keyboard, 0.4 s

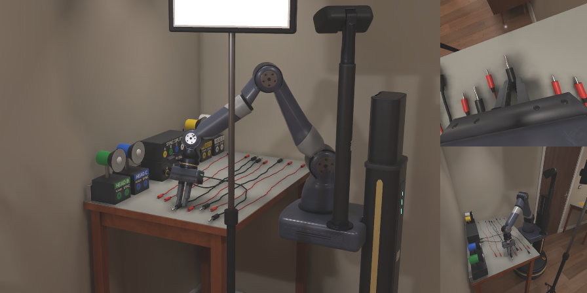R -133 748 2149, -18 93 -33, -88 0 48, 14. Base. Camera 1563, 0 25 97, 100 0 0

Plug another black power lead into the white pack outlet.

> d1 r41 w7 e4 x14
